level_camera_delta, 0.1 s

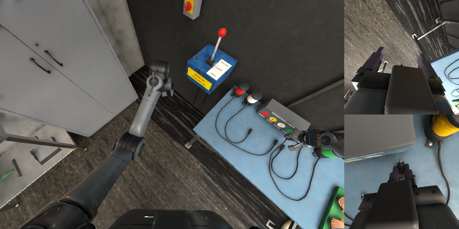R 749 753 143, 24 94 24, 71 0 -71, 18. L -54 630 394, 0 100 0, 100 0 -2, 94. Base. Camera 813, 0 93 37, 100 0 0

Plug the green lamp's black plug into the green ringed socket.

R498502507500500500482 L500500499 B500500500
